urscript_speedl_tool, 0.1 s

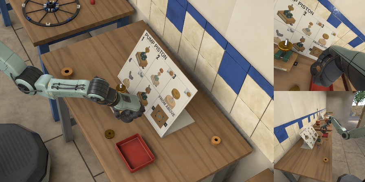R 27 1313 911, 0 100 0, 97 0 26, 50, tips 19 21 149, 31 91 150, 8 90 150, -13 51 67. Base. Camera 1469, 4 78 62, 100 -5 0

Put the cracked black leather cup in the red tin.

speedl(in_tool([-0.126, 0.002, 0.097, 0.00, -0.01, 0.70]), a=5)
rq_move(176)
set_thumb([0.000, 0.000, 0.000])
set_index([0.000, 0.000, 0.000])
set_middle([0.000, 0.000, 0.000])
set_ring([0.000, 0.000, 0.000])
set_base([0.000, 0.000, 0.00])
